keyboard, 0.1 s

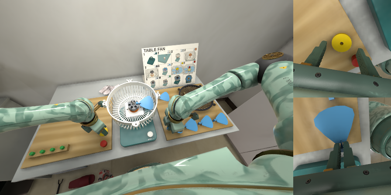R 124 515 194, -1 100 0, 20 0 -98, 8. L -247 523 184, 0 100 0, 82 0 -57, 66. Base. Camera 1367, 0 79 61, 100 0 0

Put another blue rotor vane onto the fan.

R> a4 r27 w1 x8
